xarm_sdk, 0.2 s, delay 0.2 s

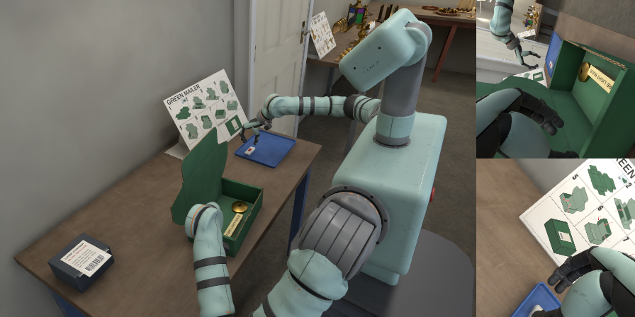R 559 -331 101, 0 1 -100, 99 14 0, 33, tips 12 17 105, 18 62 105, 3 62 106. L 422 144 129, 50 -4 -87, -17 97 -14, 31, tips 12 -18 104, 17 -61 106, 4 -61 105. Base. Camera -1 616 804, 44 -68 -58, -84 -55 0
right.set_servo_cartesian([558.5, -330.7, 100.8, 180.0, -0.5, 97.8])
right.set_gripper_position(347)
right.move_thumb(12.5, 16.5, 104.7)
right.move_index(17.5, 61.9, 104.9)
right.move_middle(3.3, 62.2, 105.5)
left.set_servo_cartesian([422.0, 143.8, 129.4, -170.7, 28.6, -165.5])
left.set_gripper_position(328)
left.move_thumb(12.5, -17.5, 104.1)
left.move_index(17.1, -61.4, 105.7)
left.move_middle(3.8, -61.0, 105.0)
base.move(0.0, 0.0, 0.0)

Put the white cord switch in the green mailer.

right.set_servo_cartesian([591.2, -385.9, 91.4, 179.6, 0.0, 96.8])
right.set_gripper_position(349)
right.move_thumb(12.4, 16.2, 104.7)
right.move_index(17.8, 62.5, 105.2)
left.set_servo_cartesian([422.1, 143.7, 129.3, -170.7, 28.7, -165.5])
left.set_gripper_position(327)
left.move_thumb(12.1, -17.4, 104.1)
left.move_middle(3.8, -60.9, 105.0)
base.move(0.0, -0.1, 0.0)
